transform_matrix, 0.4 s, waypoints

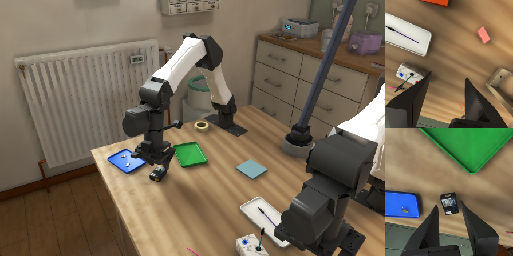R 448 -216 35, 15 8 -99, -45 89 0, 50. L 398 295 108, -7 0 -100, -6 100 0, 75. Camera 856 426 617, -56 -66 -51, -76 65 0
right matrix: -0.879 -0.453 0.148 0.448 -0.446 0.891 0.080 -0.216 -0.169 0.004 -0.986 0.035; gripper: 0.050
left matrix: -0.996 -0.057 -0.069 0.398 -0.057 0.998 -0.003 0.295 0.069 0.000 -0.998 0.108; gripper: 0.075

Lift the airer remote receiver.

right matrix: -0.879 -0.453 0.151 0.451 -0.446 0.892 0.077 -0.214 -0.169 0.000 -0.986 0.020
